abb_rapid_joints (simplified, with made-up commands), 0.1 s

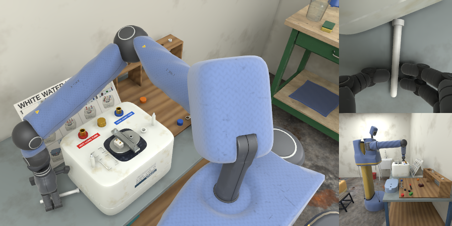R joints 94 9 -113 102 -68 0 25, 650 97 7, -2 -2 -100, -92 39 1, 18, tips 0 -22 159, 15 19 160, -15 19 160. Torso joints 704. Base. Camera -63 298 1113, 47 -54 -70, -71 -70 7
MoveAbsJ [94.1,8.7,-113.4,102.1,-68.3,0.1,25.1], v10, fine, tool0;
g_MoveTo 18.4;
Set_thumb [0.0,-21.8,158.9];
Set_index [15.2,19.4,160.4];
Set_middle [-15.2,19.0,160.4];
Set_torso [703.6];
Set_base [0.0,0.0,0.0];

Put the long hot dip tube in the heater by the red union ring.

g_MoveTo 11.1;
Set_thumb [0.0,-18.8,158.9];
Set_index [15.2,14.4,160.3];
Set_middle [-15.2,14.0,160.4];
